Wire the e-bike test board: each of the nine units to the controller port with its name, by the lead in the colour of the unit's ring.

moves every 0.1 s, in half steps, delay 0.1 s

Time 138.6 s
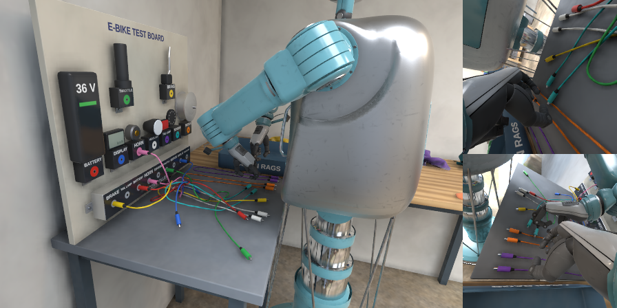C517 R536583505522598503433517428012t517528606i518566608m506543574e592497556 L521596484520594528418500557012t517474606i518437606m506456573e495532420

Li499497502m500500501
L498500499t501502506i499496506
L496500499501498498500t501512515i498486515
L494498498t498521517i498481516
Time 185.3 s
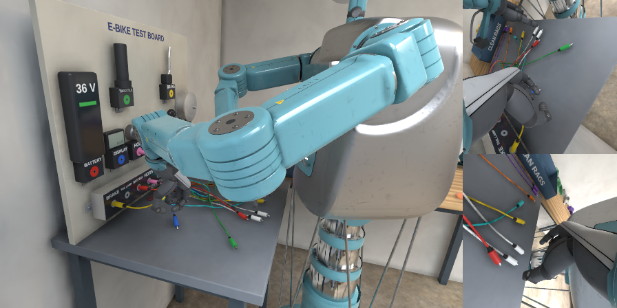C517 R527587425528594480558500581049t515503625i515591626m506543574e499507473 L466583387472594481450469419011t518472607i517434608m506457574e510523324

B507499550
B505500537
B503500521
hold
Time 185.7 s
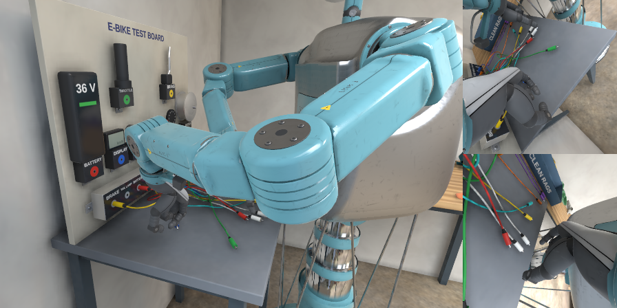C517 R524587418530594484548500588049t515503625i515591626m506543574e491507463 L469583373474594478460469414011t518472607i517434608m506457574e519523316

hold
hold
hold
hold
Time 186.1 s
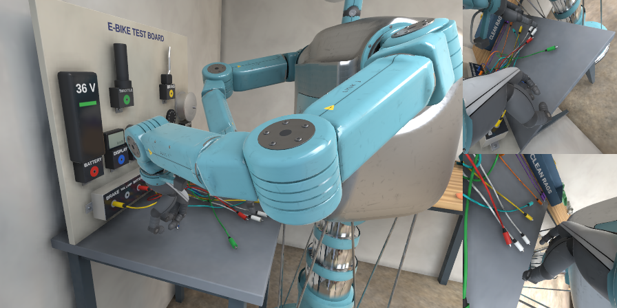C517 R525587418530594483548500588049t515503625i515591626m506543574e491507463 L469583373474594478460469414011t518472607i517434608m506457574e519523316

R493520503496500492500
R487540505491500484500
R484554506491500482500
R485556504491500484500
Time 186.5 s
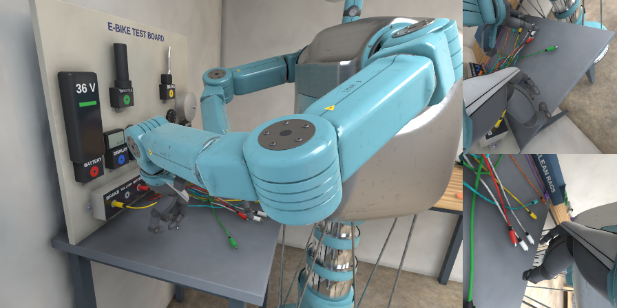C517 R523594419538590479548500588049t515503625i515591626m506543574e493513465 L469583373474594478460469414011t518472607i517434608m506457574e519523316

R492546504492500490500
R498530503
R503516509500500500500
R510504517e501508520
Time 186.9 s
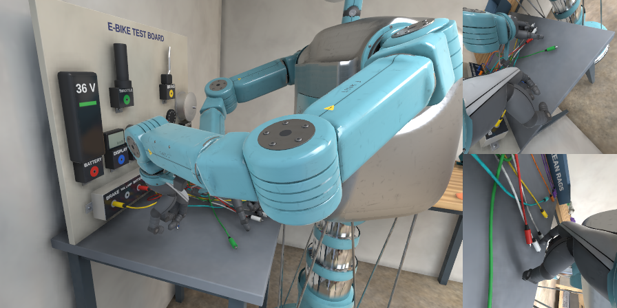C517 R522601421543587477548500588049t515503625i515590626m506543574e494519466 L469583373474594478460469414011t518472607i517434608m506457574e519523316

R514500522e500510529
R513498521t500501499i501499498e500508529
R507500514t500505494i501493490
R503500507t500511485i501488482
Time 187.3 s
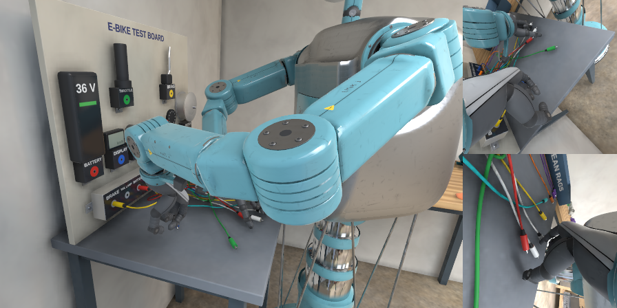C517 R524601424542588477548500588042t516507621i515584620m506543574e494521471 L469583373474594478460469414011t518472607i517434608m506457574e519523316

R502500504t501511484i501490485
R502500504t501509488i501491492
R502500504t501511494i501490498
Ri501494500
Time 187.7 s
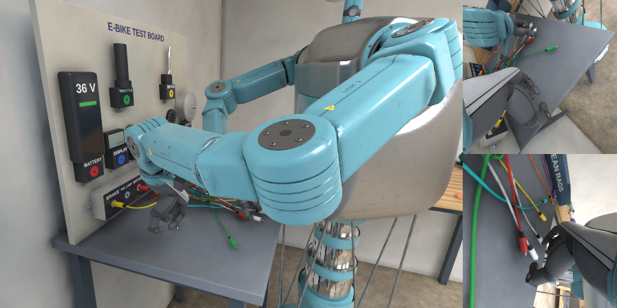C517 R525601425542588477548500588024t517519607i517573608m506543574e494521472 L469583373474594478460469414011t518472607i517434608m506457574e519523316

R502502501t500504499i501495500
R500504500t500504500i500496500
R500504500t500499500
R500504500t500501500i500498500
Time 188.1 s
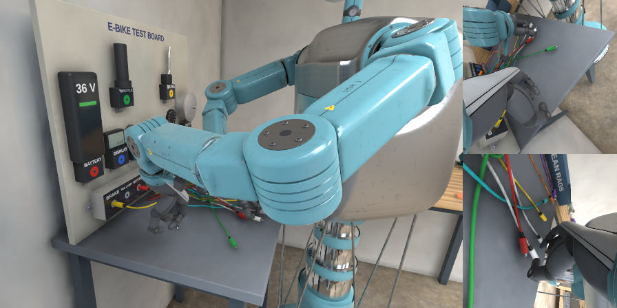C517 R525602425542588477548500588015t517525606i517567608m506543574e494521472 L469583373474594478460469414011t518472607i517434608m506457574e519523316

R500506500t500502500
R500506500t500501500i500498499
R500508500t501505498i501494497m500500498
R500510500t500501499i500499499m499500500
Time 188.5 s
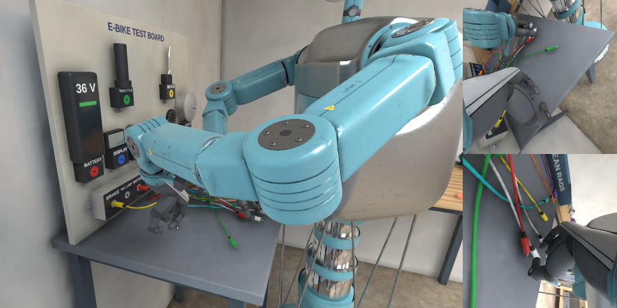C517 R525604425542588477548500588010t517528606i518563606m506543573e495522471 L469583373474594478460469414011t518472607i517434608m506457574e519523316

R500512500t501501500i500502501m500500501
R500512500
R500510500t500500501
R500508500
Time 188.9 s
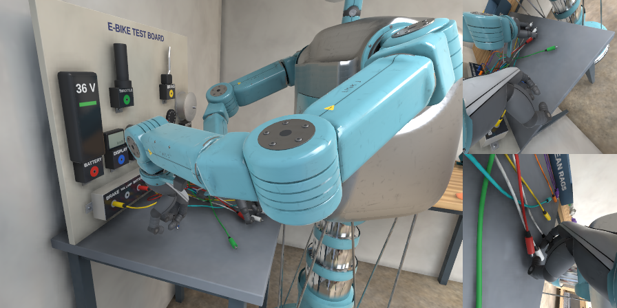C517 R525605425542588477548500588012t518528606i518566608m506543575e495523471 L469583373474594478460469414011t518472607i517434608m506457574e519523316

hold
hold
Rt500503500i500498500
Rt500505500i500496500
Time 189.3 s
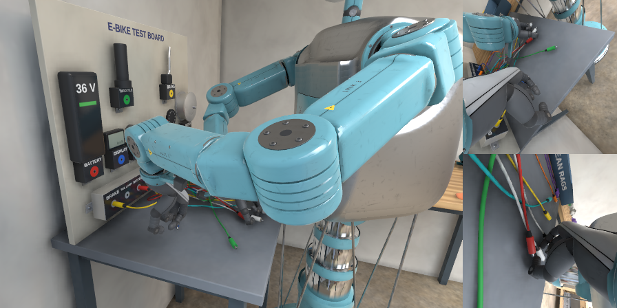C517 R525606425542588477548500588011t517528606i518566607m506543575e495523471 L469583373474594478460469414011t518472607i517434608m506457574e519523316

hold
Ri501496501
Ri501496501
Ri500496501
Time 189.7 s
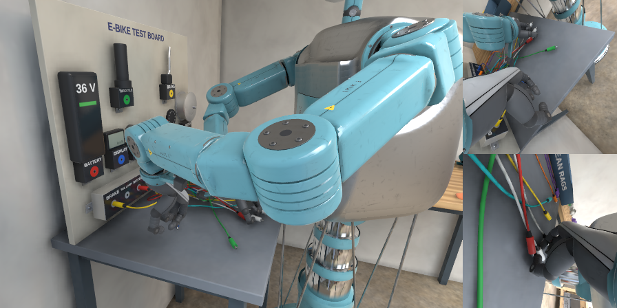C517 R525606425543588477548500588005t517533606i518562607m507543575e495523471 L469583373474594478460469414011t518472607i517434608m506457574e519523316

Rt500502500i500496501
Rt500503500i500496501
Rt501502500i501496500
Rt501507496i501493496m500500498
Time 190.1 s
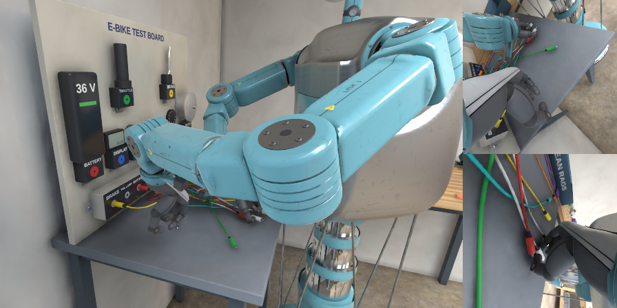C517 R525605425542588477548500588002t517534607i518559608m507543575e495523471 L469583373474594478460469414011t518472607i517434608m506457574e519523316

Rt502515491i503485491m500500497
Rt503522486i504480486m500500497
Rm500500497
R498496499t503522485i504479486m500500497
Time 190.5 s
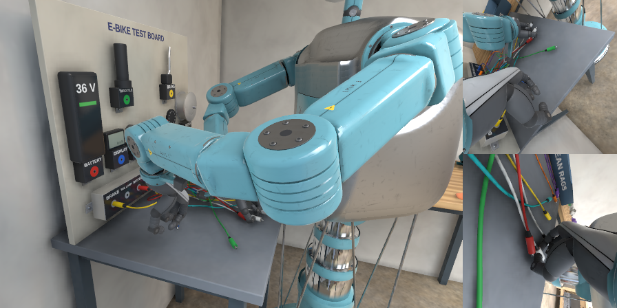C517 R525606425542588477548500588001t517535606i519559607m507543571e495523471 L469583373474594478460469414011t518472607i517434608m506457574e519523316

R499488502m500500497
R500482514498504499500t503521486i504480486m500500497
R503482528500508500500t502517489i503483489m500500497
R501482544500510500500t502513492i503486492m500500497
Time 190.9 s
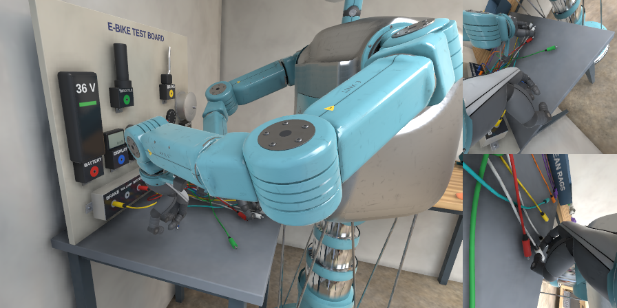C517 R525603428542588475551500586000t518536606i519558608m507543567e494521475 L469583373474594478460469414011t518472607i517434608m506457574e519523316

R501484556500514500500t501509495i502490495m500500497
R499486562500518500500i502490494m500500497
R498488564501520498500
R497490565501522498500m500501498
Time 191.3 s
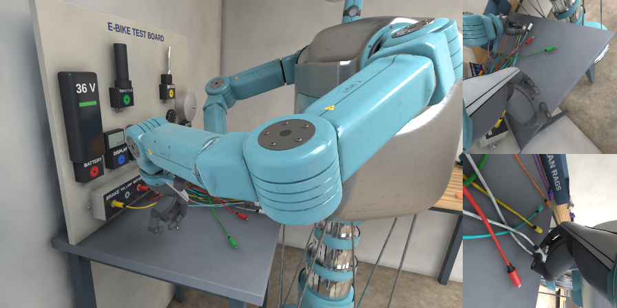C517 R525599442538588470563500578000t518536606i518558608m507544564e494517491 L469583373474594478460469414011t518472607i517434608m506457574e519523316

R495492564500522500500
R495492564500522500500
R495488562501524498500
R490474558501528498500
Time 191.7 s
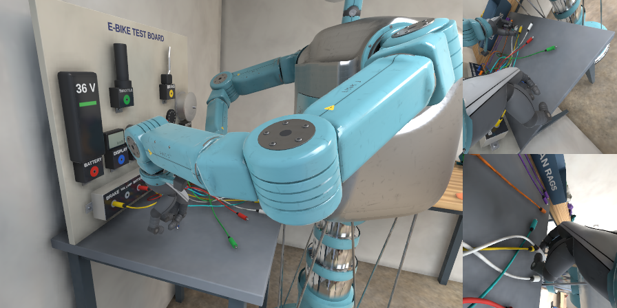C517 R524597454533588464574500568000t517536606i518558608m507544563e498513508 L469583373474594478460469414011t518472607i517434608m506457574e519523316

R483460554500534500500
R479452541500536500500
R477452530500538500500e535460562
R476458525500538500500
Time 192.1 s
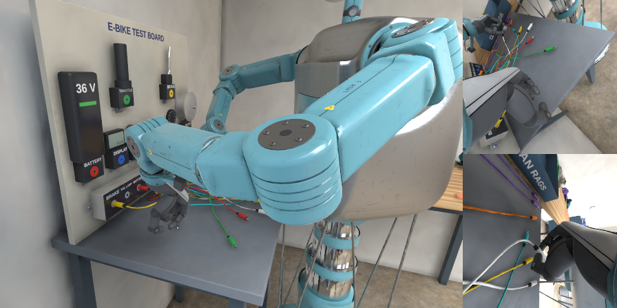C517 R519588463522588457589500546000t517536606i518558608m507544563e505505524 L469583373474594478460469414011t518472607i517434608m506457574e519522316

R475468526499538497500
R476476528499538497500
R476480528500536500500
R476484525500536500500
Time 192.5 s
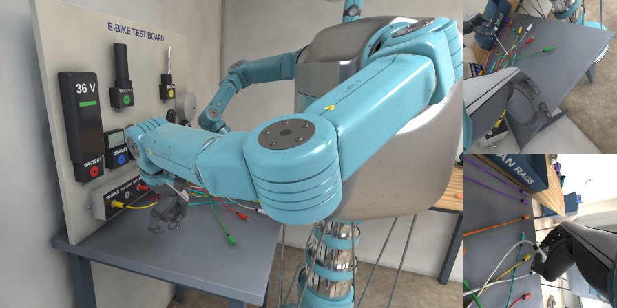C517 R513582468510587452598500520000t517536606i518558608m507544563e514501534 L469583373474594478460469414011t518472607i517434608m506457574e519522317

R476488525500538500500
R476492525500538500500
R475494526500538500500
R475496526500538500500
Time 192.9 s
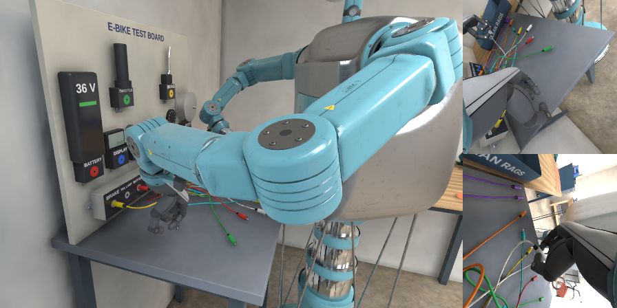C517 R507580474496587451600500492000t517536606i518558608m507544563e523500541 L469583373474594478460469414011t518472607i517434608m506457574e519522317

R476496528500538500500
R476498528500538500500
R476498528500538500500
R476498525502538501500
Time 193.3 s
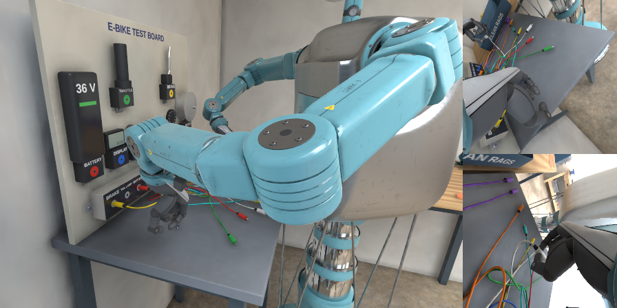C517 R502579480483587454593499464000t517536606i518558608m507544563e531499546 L469583373474594478460469414011t518472607i517434608m506457574e519522317

R476498525502538501500
R476498525500536500500
R475498526500536500500
R476498528500538500500
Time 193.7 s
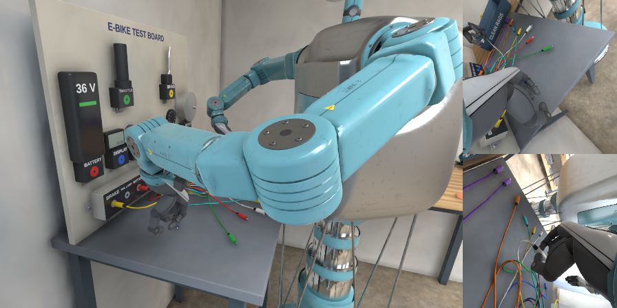C517 R496579485471588461580500440000t517536606i518558608m507544563e537498549 L469583373474594478460469414011t518472607i517434608m506457574e519522317

R476496528500538500500
R475496526499538502500
R475498526499538502500
R478498526500538500500
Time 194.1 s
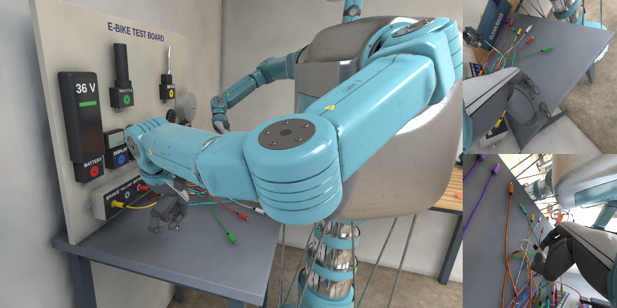C517 R490578491461587471560500420000t518536606i518558608m507544563e544497551 L469583373474594478460469414011t518472607i517434608m506457574e519522317

R478498526500538500500
R476498525500538500500
R475498526500538500500
R476496528502536501500
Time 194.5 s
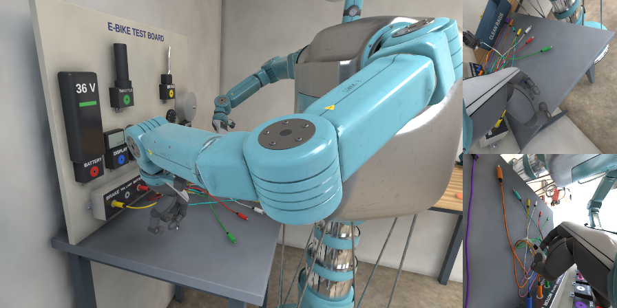C517 R484578498454587484532500405000t518536606i518558608m507544563e549496552 L469583373474594478460469414011t518472607i517434608m506457574e519522317

R476496528502536501500
R476498525500538500500
R476498525500538500500
R475500526500538500500
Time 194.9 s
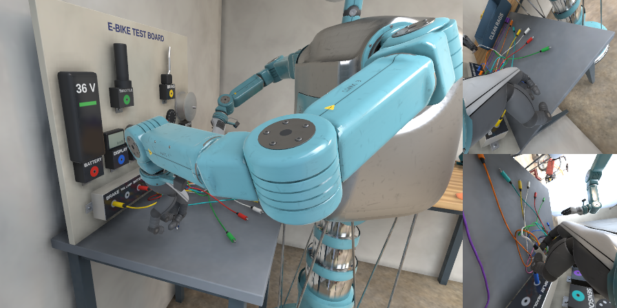C517 R480577503452588496508500400000t518536606i518558608m507544563e552495553 L469583373474594478460469414011t518472607i517434608m506457574e519522317

R472502527500538500500
R469508527499538497500
R465518527499536494500
R461534522500528490500
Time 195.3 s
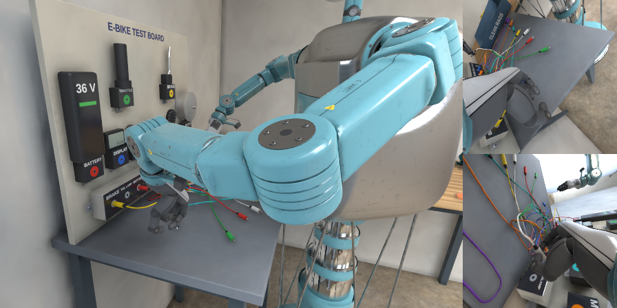C517 R472580510456589510478500402000t518536606i518558608m507544563e551496553 L469583373474594478460469414011t518472607i517434608m506457574e519522317

R462544517498520489500
R474530509498512492500
hold
R500500500
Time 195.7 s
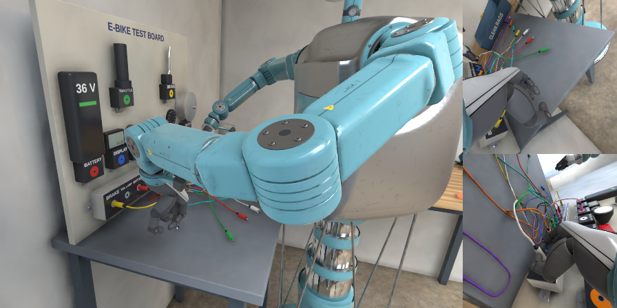C517 R468585512461591512471500404000t518536606i518558608m507544563e544498551 L468583373474594478460469414011t518472607i517434608m506457574e519522317

hold
hold
R492516502498500496500t500509496i502489493m500501500
R484528502497500493500
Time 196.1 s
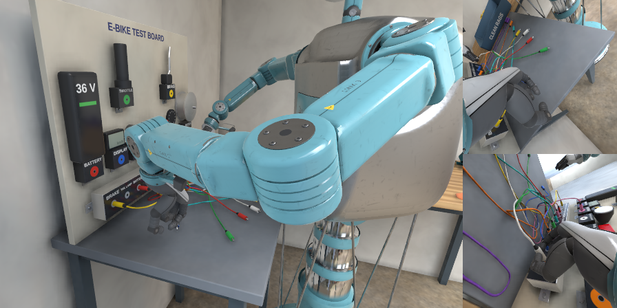C517 R468587512462592512471500404000t518536606i518558608m507545563e543498551 L469583373474594478460469414011t518472607i517434608m506457574e519522317

R487522501
R494506501499500497500
hold
R500500500
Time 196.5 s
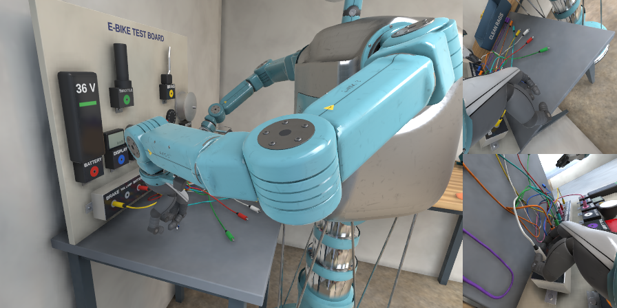C517 R466589512464593511471500404001t517536606i518558608m507545563e540500550 L469583373474594478460469414011t518472607i517434608m506457574e519522317

hold
hold
R494500501499496494500
R491500503497494491500
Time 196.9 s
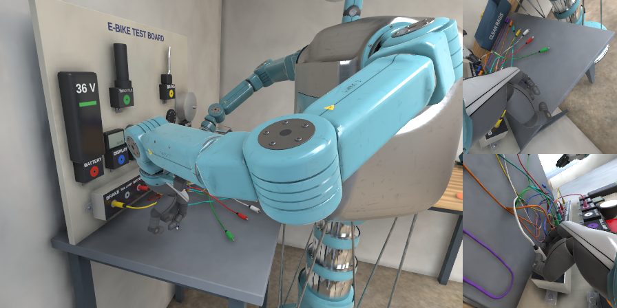C517 R466590512466593510472500404001t517536606i518558608m507545563e540500549 L469583373474594478460469414011t518472607i517434608m506457574e519522317

R488500504497496493500
R491500503
R492500502
R493500503
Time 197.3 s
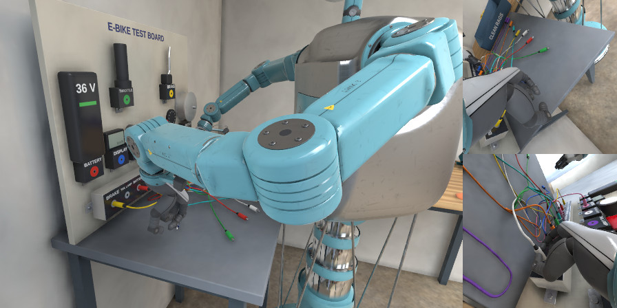C517 R464589513468594508474500404001t517536606i518558608m507545563e537501548 L469583373474594478460469414011t518472607i517434608m506457574e519522317

R492498504
R492498504
R492498504t501510495i502488492
R492498504t502512494i503486491
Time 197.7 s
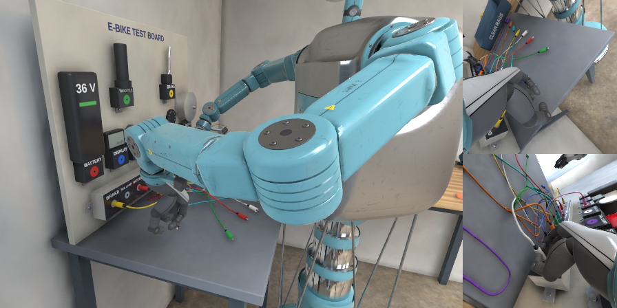C517 R463589514468594509474500404001t518535606i521557607m507545563e537501548 L469583373474594478460469414011t518472607i517434608m506457574e519522317

R494498501t502515492i501485489
Rt502518490i498485490
Rt502520488i502482486
Rt503522487i505480484
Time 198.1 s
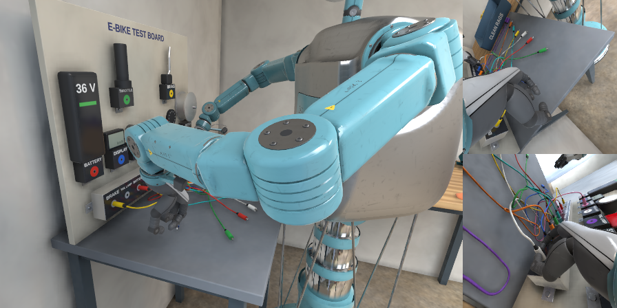C517 R462589513468595508474500403001t518535606i519557607m507545563e536501548 L469583373474594478460469414011t518472607i517434608m506457574e519522316

hold
hold
R494498505
R491498506
R488498507
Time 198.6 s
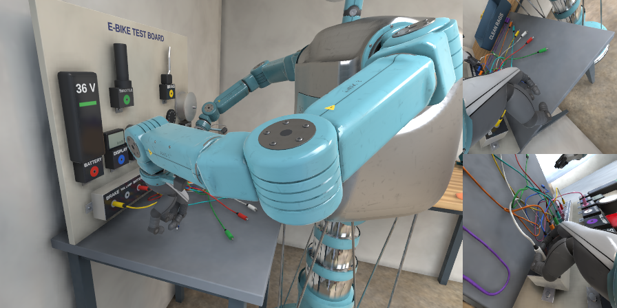C517 R462589513469595508474500403001t518536606i518557607m507545563e536501548 L469583373474594478460469414011t518472607i517434608m506457574e519522317

R484498509
R479496513
R478494514
R480492515
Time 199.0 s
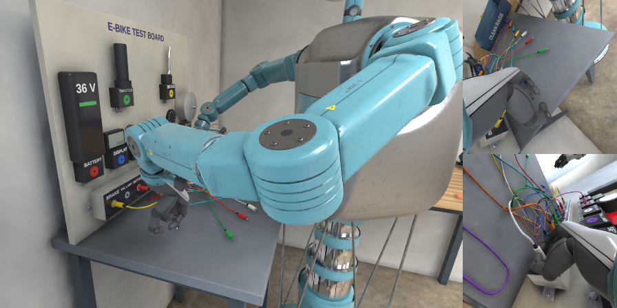C517 R461589514469595508474500403000t519537605i518558608m507545563e535502547 L469583373474594478460469414011t518472607i517434608m506457574e519522317

hold
hold
R494498505t501520488i505478483
R500500500
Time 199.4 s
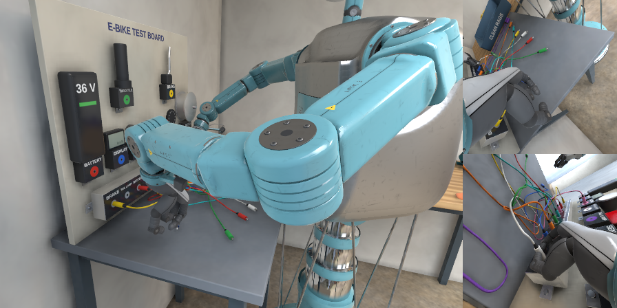C517 R461589514469595508474500403000t519537605i518558608m507545563e535502547 L469583373474594478460469414011t518472607i517434608m506457574e519522317

R504502498
R504502498
Rt501518489i505480484
R500500500t500513494i503485490
Rt500504498i501494497
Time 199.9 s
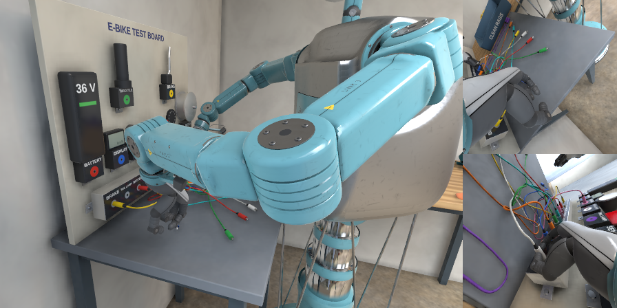C517 R461589514468594508474500404000t518536606i518558607m507545563e535502548 L468583373474594478460469414011t518472607i517434608m506457574e519522317

R500500500t501500500i501500500
Rt501499500i500501500
Rt501499500i500502500
Rt500498501i499502500
Rt499494500i499506500m500499502
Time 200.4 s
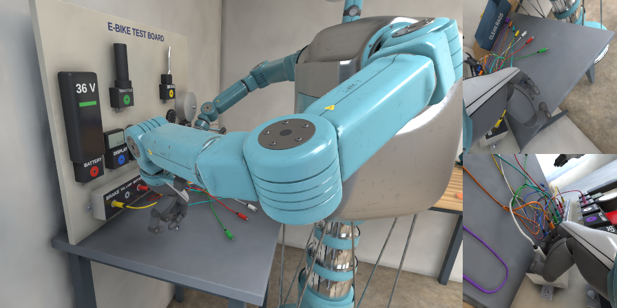C517 R461589514468594508474500404004t519534606i518560608m507545563e536502548 L469583373474594478460469414011t518472607i517434608m506457574e519522317

Rt499492501i499508500m500499505
Rt499495500i499505500m500500506
Rt500499500m500500506
Rm500500506
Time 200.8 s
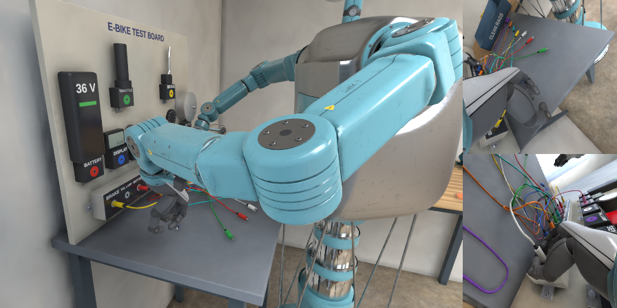C517 R461589514468594509473500404014t518527607i517567608m507545569e535502548 L469583373474594478460469414011t518472607i517434608m506457574e519522317

Rm500499505
Re504512501
Re509518501
Re513520502
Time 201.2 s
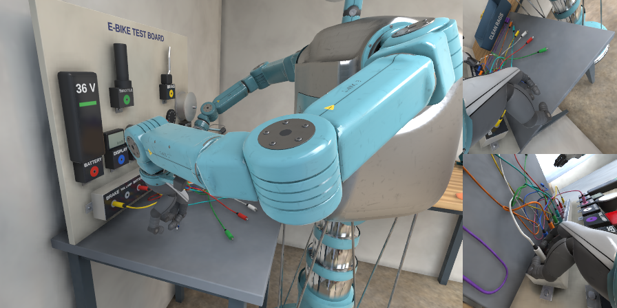C517 R461589514468594509474500404012t518528607i517567608m507544573e537503548 L469583373474594478460469414011t518472607i517434608m506457574e519522317

hold
Rm500500501e512518501
Re510522500
Re510520500
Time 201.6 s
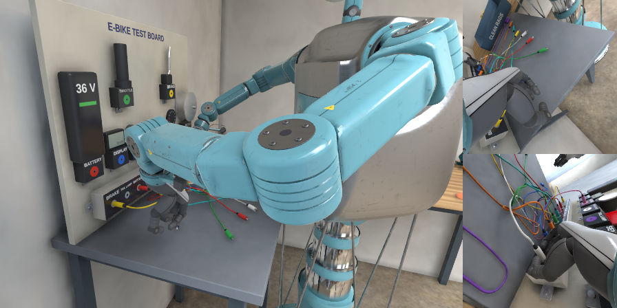C517 R461590514468595509474500404012t518528607i517567608m507544574e539507548 L469583373474594478460469414011t518472607i517434608m506457574e519522317

R500498500500500500500e510518500
R500500500e511520498
Re511522498
Re509524497
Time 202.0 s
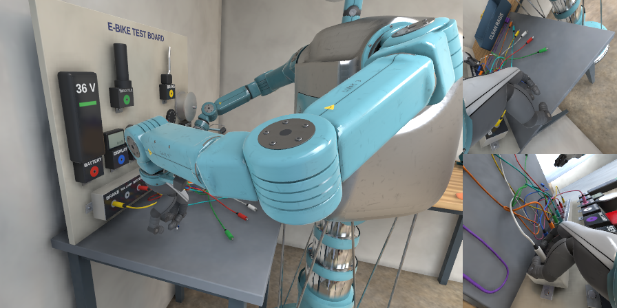C517 R461589514468595508474500404012t518528606i517567608m507544574e541511548 L469583373474594478460469414011t518472607i517434608m506457574e519522317

Re512526496
Re513526495
R508488496 L507500486500496500500
R519472493 L516500465500490500500
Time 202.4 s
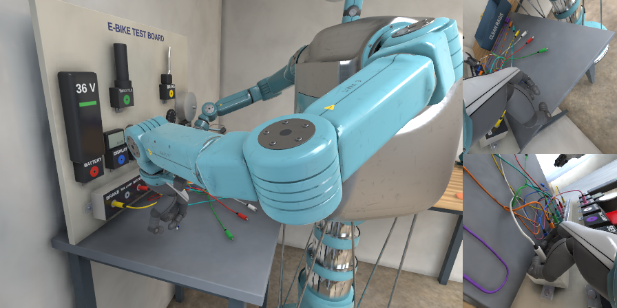C517 R462588514469595508474500404012t518528606i517567608m507544574e544515547 L469583371475594477462469413011t518472607i517434608m506457574e520522316

R530458491496506502500 L527500439500484500500
R538452487491514503500 L536500418500478500500
R540458484485522504500 L541500407500474500500
R537468484480528508500 L543500404500472500500
